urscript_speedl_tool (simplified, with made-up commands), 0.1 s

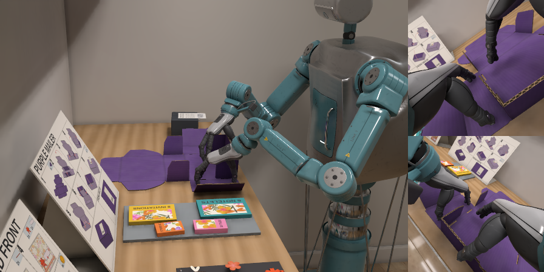R 71 563 1466, 17 96 -21, -91 8 -41, 96, tips 15 -10 123, 21 106 124, 4 106 125. L 52 610 1370, -6 98 21, 100 4 8, 96, tips 16 9 123, 21 -106 124, 4 -107 125. Base. Camera 627, 1 32 95, 100 -2 0

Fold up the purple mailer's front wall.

right: speedl(in_tool([0.000, 0.000, 0.000, 0.00, 0.00, 0.00]), a=5)
right: rq_move(0)
right: set_thumb([0.000, 0.000, 0.000])
right: set_index([0.000, 0.000, 0.000])
right: set_middle([0.000, 0.000, 0.000])
left: speedl(in_tool([0.000, 0.000, 0.000, 0.00, 0.00, 0.00]), a=5)
left: rq_move(28)
left: set_thumb([0.000, 0.000, 0.000])
left: set_index([0.000, 0.000, 0.000])
left: set_middle([0.000, 0.000, 0.000])
set_base([0.000, 0.000, 0.00])
